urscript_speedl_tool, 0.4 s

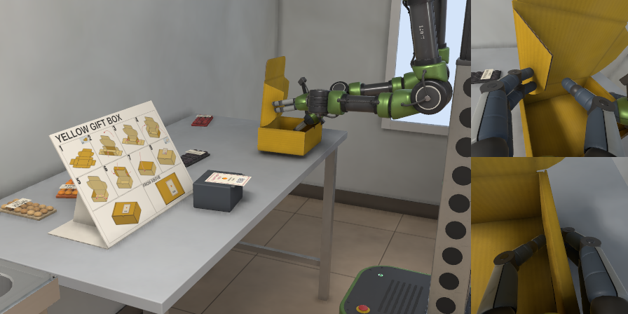R 231 607 2158, -62 69 38, 48 -6 88, 4, tips 0 -12 143, 12 10 146, -12 10 146. L 167 455 1975, -68 26 68, 71 0 71, 41, tips 0 28 145, 12 -33 148, -12 -28 147. Base. Camera 632, 0 31 95, 100 0 0

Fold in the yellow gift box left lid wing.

speedl(in_tool([0.000, 0.000, 0.000, 0.00, 0.00, 0.00]), a=5) # right
rq_move(255) # right
set_thumb([0.000, 0.000, 0.000]) # right
set_index([0.000, 0.000, 0.000]) # right
set_middle([0.000, 0.000, 0.000]) # right
speedl(in_tool([0.030, 0.002, 0.095, -0.10, 0.00, 0.03]), a=5) # left
rq_move(177) # left
set_thumb([0.000, 0.000, 0.000]) # left
set_index([0.000, 0.007, -0.004]) # left
set_middle([0.000, -0.005, 0.000]) # left
set_base([0.000, 0.000, 0.000])
